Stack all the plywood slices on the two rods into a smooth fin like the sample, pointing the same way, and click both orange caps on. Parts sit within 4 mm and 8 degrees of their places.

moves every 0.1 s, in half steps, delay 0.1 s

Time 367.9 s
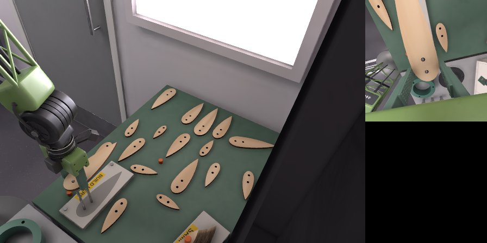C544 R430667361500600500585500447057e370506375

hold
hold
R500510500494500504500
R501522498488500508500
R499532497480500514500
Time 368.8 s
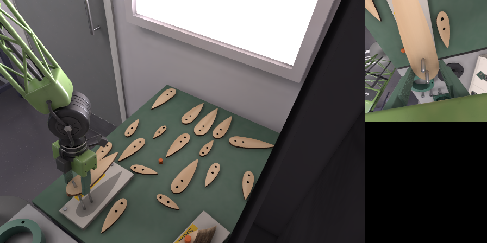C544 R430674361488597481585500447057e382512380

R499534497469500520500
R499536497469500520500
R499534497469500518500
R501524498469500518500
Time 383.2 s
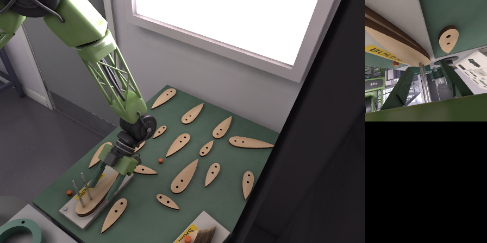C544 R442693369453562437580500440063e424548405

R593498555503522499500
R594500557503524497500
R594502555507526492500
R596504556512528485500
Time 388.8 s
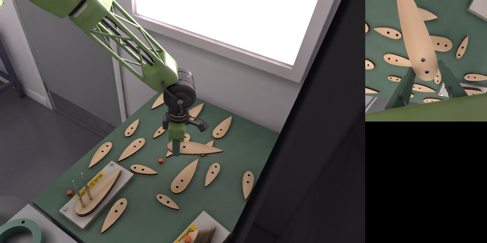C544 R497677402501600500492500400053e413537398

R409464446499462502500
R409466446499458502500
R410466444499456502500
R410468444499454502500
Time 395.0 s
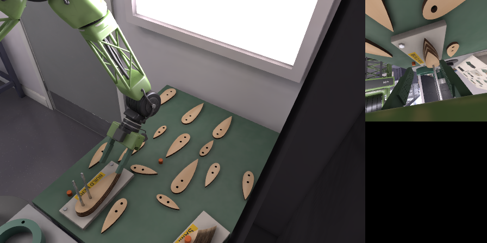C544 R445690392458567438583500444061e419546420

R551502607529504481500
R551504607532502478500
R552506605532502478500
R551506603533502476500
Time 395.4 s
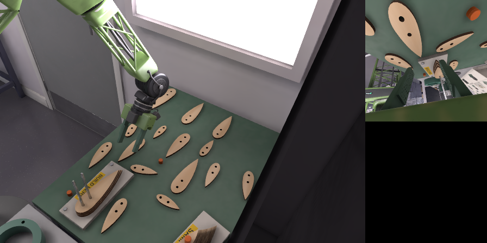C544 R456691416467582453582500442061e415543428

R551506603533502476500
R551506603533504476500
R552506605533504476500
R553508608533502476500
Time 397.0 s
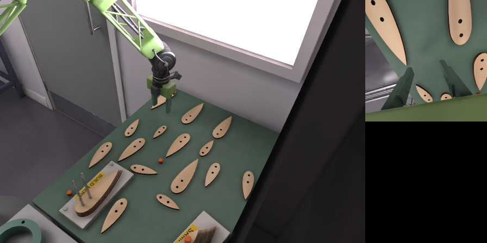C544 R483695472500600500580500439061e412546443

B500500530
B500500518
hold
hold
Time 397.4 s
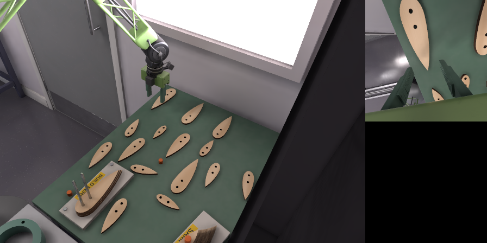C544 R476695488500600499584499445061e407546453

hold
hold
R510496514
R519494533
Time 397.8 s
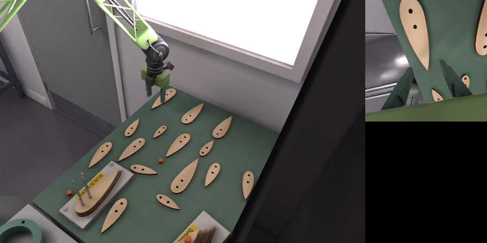C544 R476695487500600500584500445061e408546452

R530500550
R537506561
R540512564
R536514563
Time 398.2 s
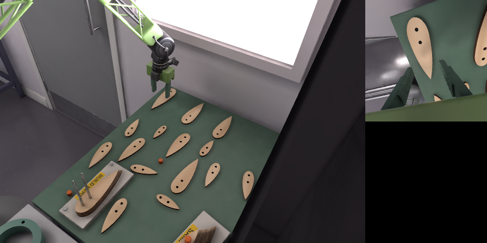C544 R482695497500600499584500445061e410551457

R533516553
R529516543
R520514531
R513514522
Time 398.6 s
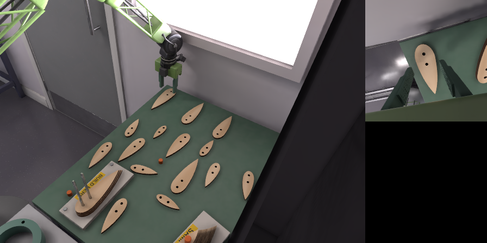C544 R489698508500600499584500445061e413560464

R506510513
hold
hold
R503518503
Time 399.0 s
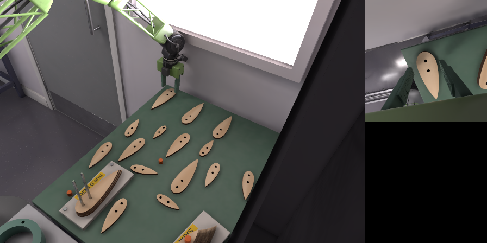C544 R491700511500600500584500445061e415563466

R503530503
R503538503
R503504503
hold
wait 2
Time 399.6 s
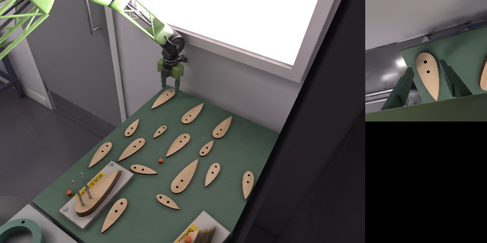C544 R491701511500600500584500445061e415564466

hold
R499504497
R497504492
R492502486
R492496486
hold
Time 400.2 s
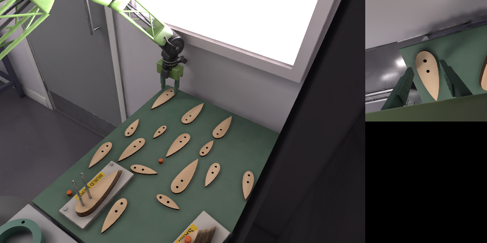C544 R490701509500600500584500445061e415562465

hold
hold
hold
R504502506508500495500
R506506511514502490500
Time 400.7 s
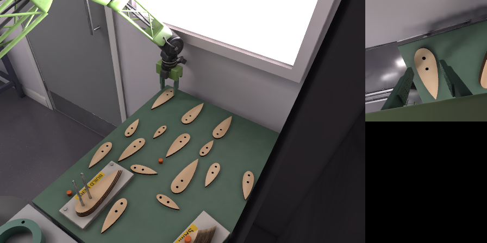C544 R490701508500600500584500445061e415562465

R506508511514502490500
R505514510508500495500
R504516506505500498500
R502518505503500499500
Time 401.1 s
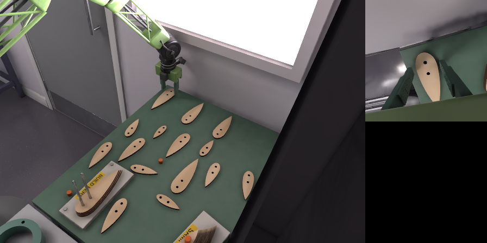C544 R491703511506599508583500445061e414561464

R503514503
R501510503
hold
hold
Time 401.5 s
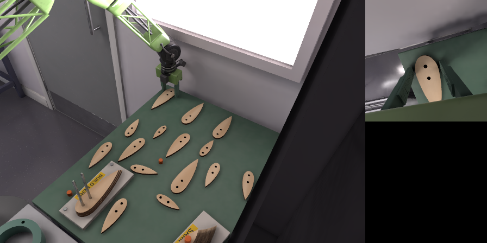C544 R491706511506599509583500445061e416563464

hold
R500500500500500500488
hold
hold
hold
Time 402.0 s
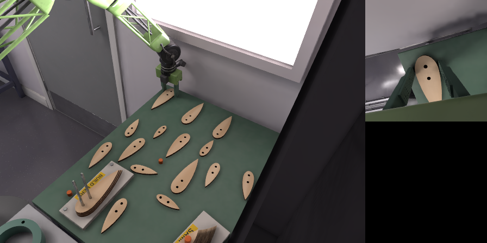C544 R491706511506599509583500445052e416563464

R495492490500504500500
R489478472500510500496
R481466450500522500500
R474464428500534500500
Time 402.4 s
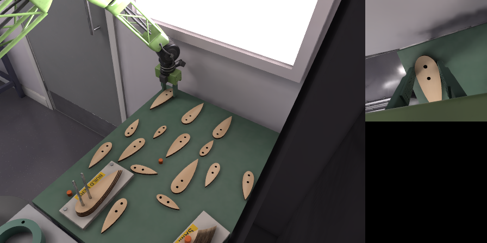C544 R490704509507599509581500442052e414560463

R468464411500544500500
R464462405499552502500
R462464402499556502500
R462464402499558502500
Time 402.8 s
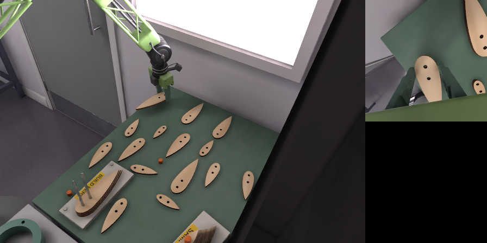C544 R484697491510599507559500419052e409547452

R462464402499562502500
R464466403497564501500
R464468405497564501500
R465468407500564500500
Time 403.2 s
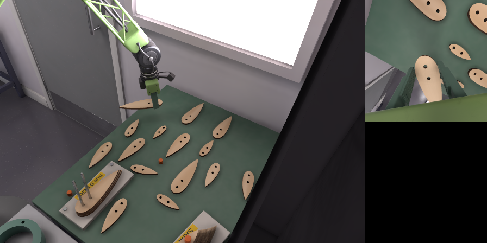C544 R476689470511599502518500402052e403536441

R464470409500564500500
R463470411499564502500
R463470413499564502500
R463470413497566501500
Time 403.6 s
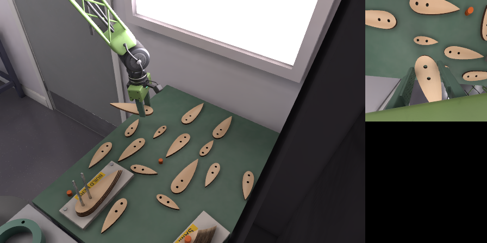C544 R468682451511599497470501405052e396526430

R463470413497566501500
R463470413500564500500
R461470410500564500500
R461472412499564502500
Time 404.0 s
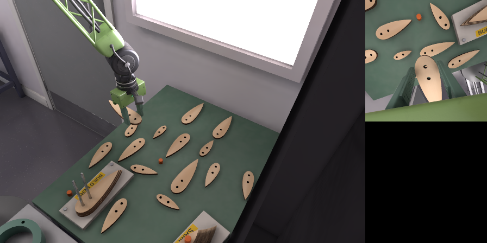C544 R460676432509599492429501429052e389519419

R459472411499564502500
R460470410500564500500
R456468408500564500500
R457468406499564502500
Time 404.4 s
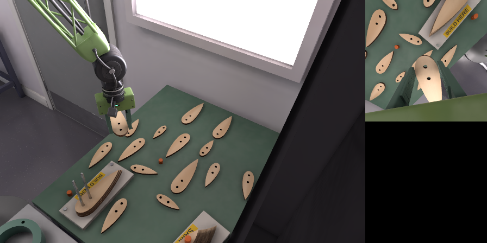C544 R451670412504599490404501470052e382513408

R455468406499562502500
R455468406499558502500
R456470408498552499500
R460474414498546499500
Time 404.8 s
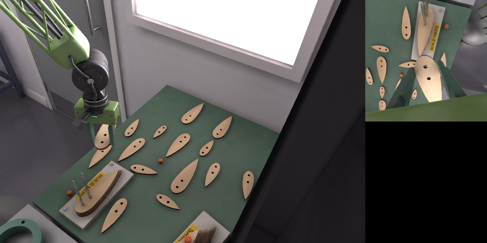C544 R441663392498599489401500516052e374507396

R465478424499538502500
R471484435499528502500
R480492456500518500500
R490496481500508500500
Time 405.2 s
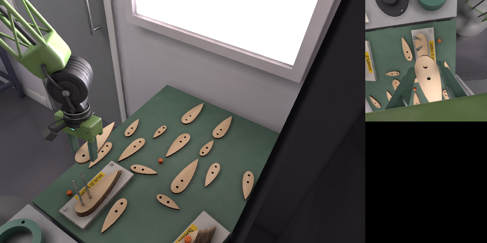C544 R433658376495599490410500544052e367503387

hold
hold
hold
B500500495
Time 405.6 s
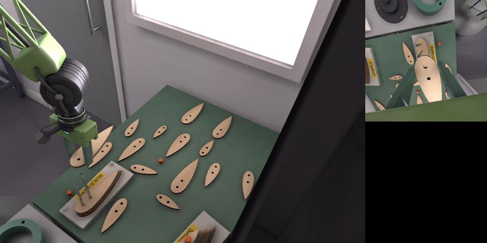C544 R432658373495599490412500547052e366503386

B500500483
B500500471
B500500469
B500500480
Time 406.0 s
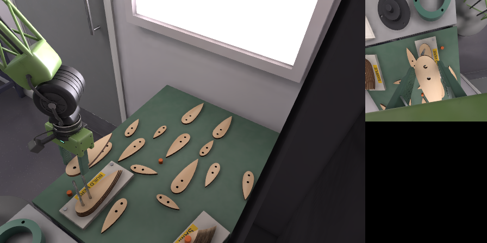C544 R431658364494599491415500552052e365503382

hold
hold
R500500500
hold
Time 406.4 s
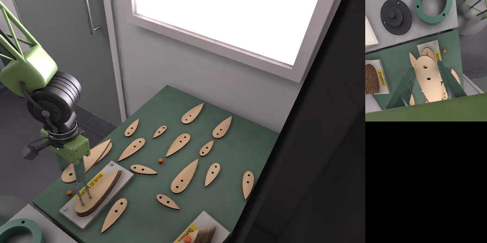C544 R430658361494599491416500554052e365503379

hold
R497518501
R497536503500502500500
R499532504
R499516502
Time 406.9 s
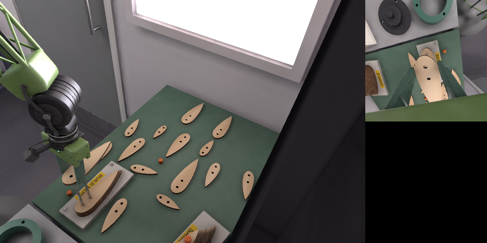C544 R430662361494599491416500554052e368504378

R498508499
R500512500
R500514500
R500514500
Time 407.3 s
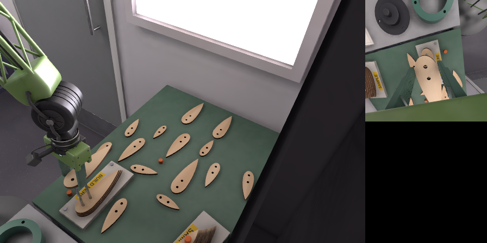C544 R430665361494599491416500555052e370506378

R500510500
hold
hold
R500510500497500501500
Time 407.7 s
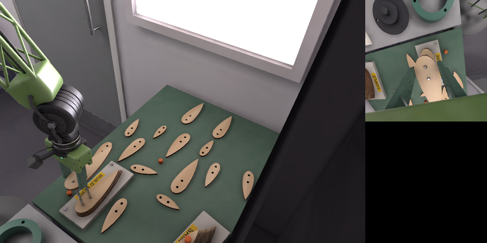C544 R430667361494599491416500555052e372507378

R500520500494500504500
R501528498488500508500
R499530497483500511500
R498532499477500515500
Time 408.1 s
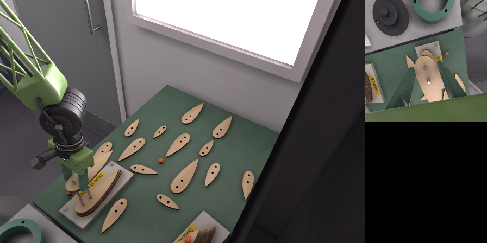C544 R430670361491599486416500555052e376509379

R498532499475500516500
R499532497471500519500
R499532497469500520500
R499530497467500519500
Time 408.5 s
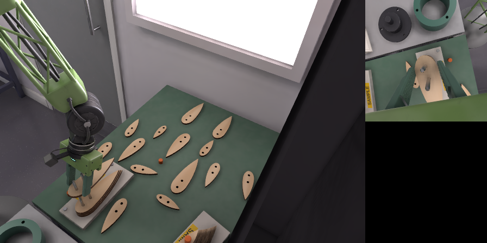C544 R429677361480593469416500555052e389516384

R498528499467500519500
R498526499468500522500
R500522500468498522500
R500516500469498520500
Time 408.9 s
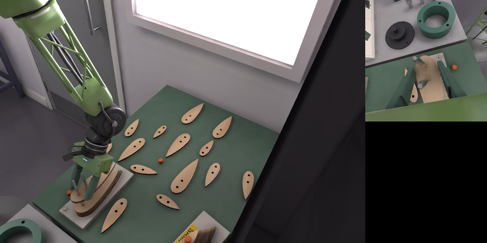C544 R429683360466579448416500555052e404528393

R500518500472500517500
R500536500489500506500
R500550500508500495500
R499540502514500492500
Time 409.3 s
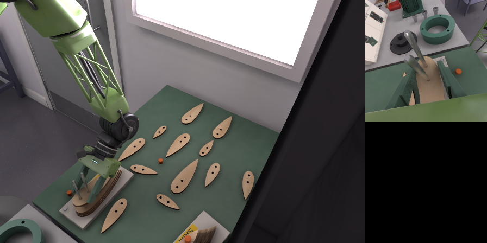C544 R429688360458564435416500554052e416539399

R500524500
hold
R500502500
hold
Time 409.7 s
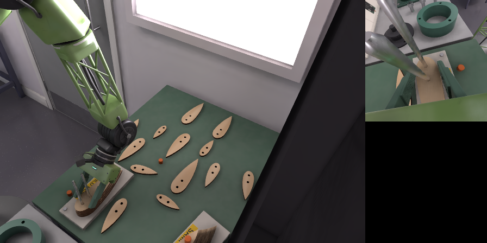C544 R429694360461569439416500554051e418541397

hold
R500500500500500500514
R500500500500500500508
hold
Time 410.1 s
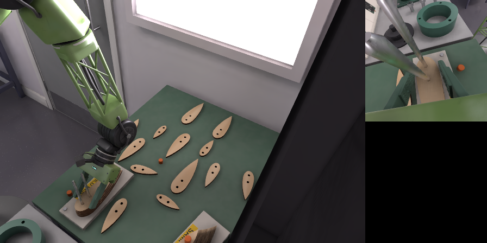C544 R429694360461569439416500554061e418541397

hold
R505494508
R518480520
R540474530
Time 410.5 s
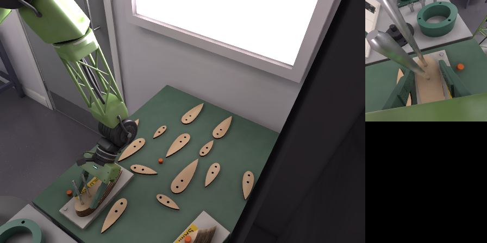C544 R430693361461569439416500554059e417541398

R566476534
R587486535503500499500
R597492533508500495500
R594498528515498489500
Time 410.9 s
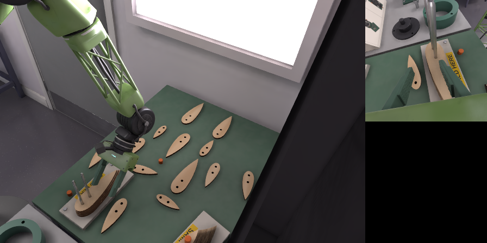C544 R445689369461570440416500554059e417541402

R591502526523498485500
R583506523529498481500
R578508521529498479500
R572508519531500480500
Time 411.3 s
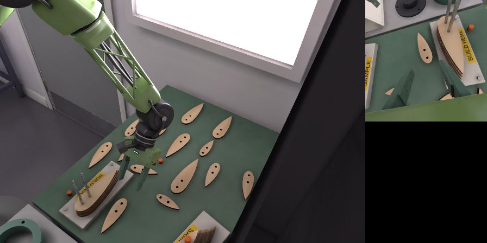C544 R464689374470583453416500554059e418541400

R570510518531500480500
R571510516531498480500
R571512521531498480500
R572516519531500480500
